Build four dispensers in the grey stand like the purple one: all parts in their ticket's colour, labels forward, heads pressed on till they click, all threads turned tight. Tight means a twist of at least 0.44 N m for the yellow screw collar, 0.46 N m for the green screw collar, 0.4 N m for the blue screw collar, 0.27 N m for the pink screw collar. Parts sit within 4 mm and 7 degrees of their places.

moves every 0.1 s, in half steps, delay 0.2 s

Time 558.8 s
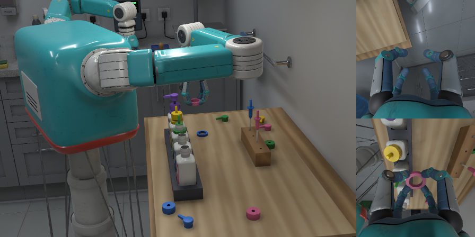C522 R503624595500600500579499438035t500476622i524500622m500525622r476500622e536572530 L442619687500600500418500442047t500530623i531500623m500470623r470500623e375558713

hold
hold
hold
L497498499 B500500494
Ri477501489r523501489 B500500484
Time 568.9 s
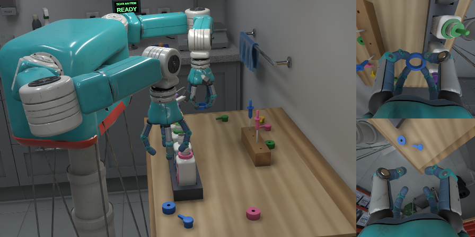C522 R485618489500600500517500402053t500467623i533500623m500533623r467500623e432564436 L509628594500600500441500420035t500525622i524500622m500476622r475500622e514574664

R491504465 L453482404
R496500482 L453488417
L456492431
L465494451
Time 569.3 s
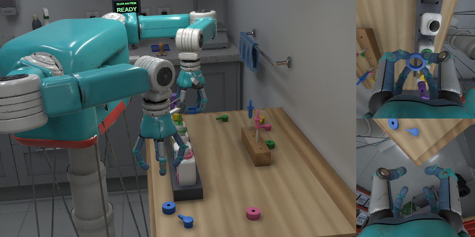C522 R482620478500600500517500402053t500467623i533500623m500533623r467500623e424562434 L499624571500600500441500420035t500525622i524500622m500476622r475500622e516572642

L476496470
L486498486
L494498494
hold
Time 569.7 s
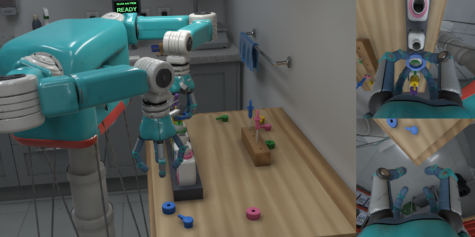C522 R483620478500600500517500402053t500467623i533500623m500533623r467500623e424562434 L494624564500600500441500420035t500525622i524500622m500476622r475500622e515572633

hold
hold
L500508500
L501520497
